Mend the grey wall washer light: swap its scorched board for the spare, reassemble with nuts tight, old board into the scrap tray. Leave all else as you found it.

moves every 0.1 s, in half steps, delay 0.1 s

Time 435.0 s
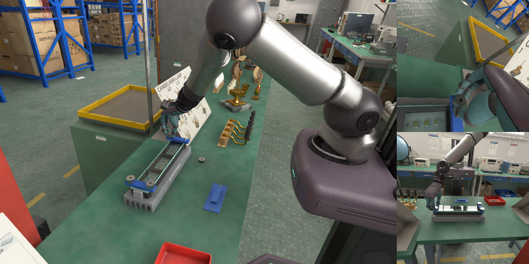C529 R477613451499600500431499572017t515530624i524561625m506562625r490543556l478542551e517505367

Rt501514496
Rt500507499i499496499m500496499
Rt500499500i500501500m500501500
R503496501t500498500i500502500m500502500
R503496501499496498500t500496500i500504500m500504500
R503496501499472498500t500491500i500510500m500510500r500498502l500499502
R503498501500434500500t500493500i499511500r500499504l500499503e488514536
R501498502500402500500i500507500r500498507l501498506
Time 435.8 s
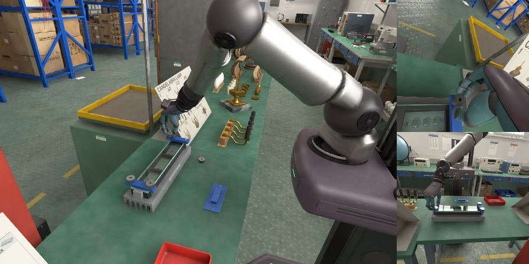C529 R477612451500600500428500569026t515525624i524566625m506567625r490543556l478542551e517505368

R502498503501384502500l501499503
R501498502499378503500r500500504l501498504
R503498501498378501500r500500502l501499503e491534599
R504498500498380501500r500500502
R507500501498380501500m501500500
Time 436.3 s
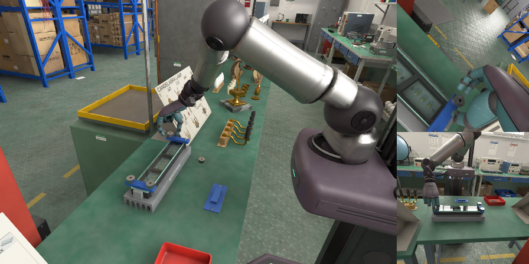C529 R477612451500600501400500498038t515520624i524573625m506573625r490541563l479539558e514509384

R505500502498380501500r500500501l500500501
R505500502497380499500r500499501
R504500500497378499500
R504498500499376498500r500499501
R504498500499374498500
